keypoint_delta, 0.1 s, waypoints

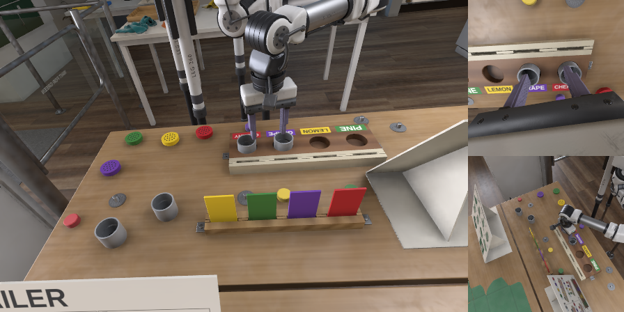R 48 377 483, 0 100 1, -99 0 -17, 62. Base. Camera 478, -6 68 73, 100 9 0

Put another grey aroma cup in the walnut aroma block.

R411500449509500500489499497 B500500500
